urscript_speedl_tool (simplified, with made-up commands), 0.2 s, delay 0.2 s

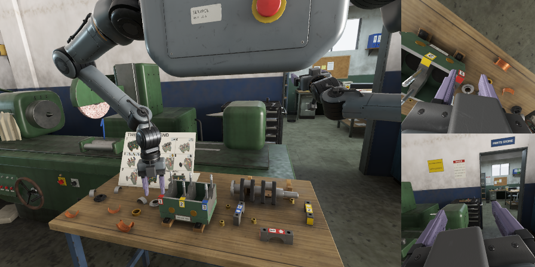R 432 31 889, 15 -21 97, 98 -11 -18, 94. L -194 411 695, -1 100 0, -99 -1 -11, 48. Base. Camera 1370, -1 28 96, 100 5 0

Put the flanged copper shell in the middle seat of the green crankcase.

right: speedl(in_tool([0.000, 0.000, 0.000, 0.00, 0.00, 0.00]), a=5)
right: rq_move(0)
left: speedl(in_tool([-0.055, 0.157, 0.110, 0.00, -0.03, -1.48]), a=5)
left: rq_move(125)
set_base([0.000, 0.000, 0.00])
